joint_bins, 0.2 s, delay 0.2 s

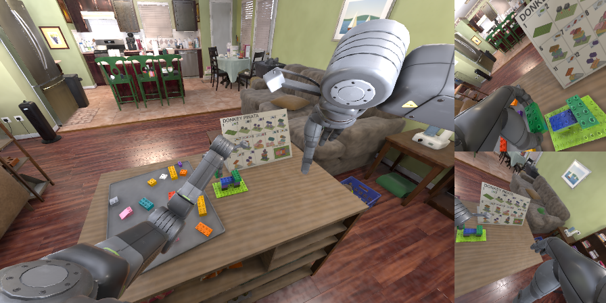R joints 114 18 -83 102 -101 96 -97, 437 7 427, 0 0 -100, 100 0 0, 96, tips 15 -12 123, 21 106 124, 4 106 125, -13 107 122, -28 104 102. L joints 40 17 -14 82 -9 -97 52, 580 336 129, -1 1 -100, -64 -77 0, 59, tips 15 -9 124, 23 -82 125, 6 -83 125, -11 -42 56, -22 -42 51. Torso joints 373. Base. Camera 73 39 661, 73 35 -59, 43 -90 0

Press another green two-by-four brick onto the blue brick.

128 128 128 128 128 128 128 255 128 128 128 128 128 128 128 128 128 128 128 128 128 128 128 128 124 125 121 126 136 131 116 128 128 128 128 128 128 128 128 128 128 128 128 128 128 128 128 128 128 128
